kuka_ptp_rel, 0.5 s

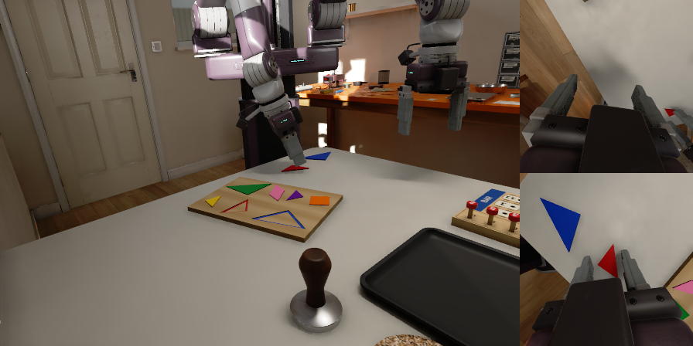R joints -17 44 42 71 49 25 -122, 449 6 31, -1 33 -94, 100 7 2, 49. L joints 8 60 10 61 0 49 -8, 581 258 112, -1 0 -100, -1 -100 0, 94. Torso joints 766. Camera 1194 -121 277, -93 4 -35, 7 99 -8

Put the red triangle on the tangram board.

R: PTP_REL {A1 0.02, A2 0.07, A3 0.43, A4 -0.18, A5 0.82, A6 -0.03, A7 -0.28}
R: GRIP(45.1)
L: PTP_REL {A1 0.01, A2 -0.06, A3 0.03, A4 0.06, A5 0.00, A6 -0.04, A7 -0.01}
